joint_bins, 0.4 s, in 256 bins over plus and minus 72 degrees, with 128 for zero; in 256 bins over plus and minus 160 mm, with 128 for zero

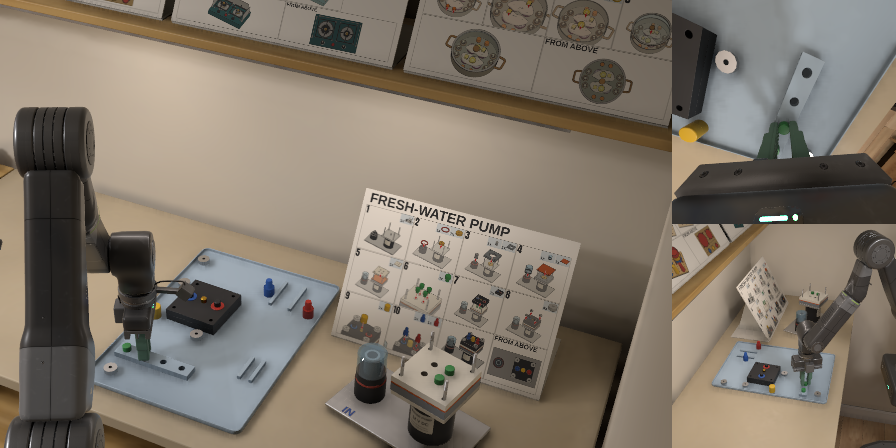R joints -18 45 98 0 37 92, 503 77 31, 0 0 -100, -96 -29 0, 15. Torso joints 533. Base. Camera -711 -540 1219, 81 17 -56, 23 -97 4

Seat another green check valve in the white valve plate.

131 122 128 128 134 125 0 128 128 128 128
